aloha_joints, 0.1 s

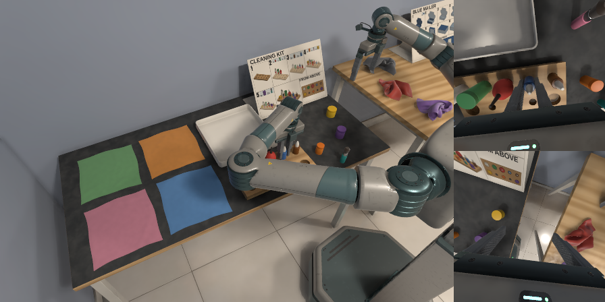R joints 81 48 -58 98 -93 115 -133, 612 -340 999, 0 0 -100, 0 -100 0, 128. L joints 83 45 -87 117 -96 90 -117, 534 207 848, 0 0 -100, -16 -99 0, 27. Torso joints 634. Base. Camera -34 849 1810, 56 -35 -75, -56 -83 -4
[1.447, 0.779, -1.522, 2.041, -1.668, 1.577, -2.040, 0.21, 1.410, 0.841, -1.015, 1.704, -1.628, 2.013, -2.321, 1.00, 0.634, 0.000, 0.000, 0.000]

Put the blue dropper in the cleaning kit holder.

[1.447, 0.776, -1.521, 2.038, -1.667, 1.578, -2.039, 0.33, 1.410, 0.841, -1.015, 1.704, -1.628, 2.013, -2.322, 1.00, 0.634, 0.000, 0.000, 0.000]
